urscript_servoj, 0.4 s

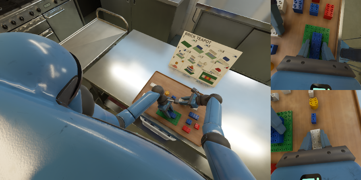R joints -5 33 42 40 -78 80, 592 -34 871, -4 63 -78, 100 7 0, 31. L joints -13 4 87 35 -83 101, 451 -1 880, 0 -59 -81, -100 -1 0, 43. Torso joints 787. Base. Camera 84 38 1696, 41 28 -87, 57 -82 0
servoj([-0.0789, 0.5717, 0.7271, 0.7015, -1.3549, 1.4011]) # right
rq_move(171) # right
servoj([-0.2260, 0.0697, 1.5180, 0.6163, -1.4489, 1.7702]) # left
rq_move(139) # left
set_torso([0.787])
set_base([0.000, 0.000, 0.0000])

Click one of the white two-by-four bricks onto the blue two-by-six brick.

servoj([-0.0779, 0.5560, 0.7742, 0.6972, -1.3794, 1.4210]) # right
rq_move(255) # right
servoj([-0.2172, 0.0655, 1.5367, 0.6170, -1.4649, 1.7706]) # left
rq_move(130) # left
set_base([0.000, 0.000, 0.0002])
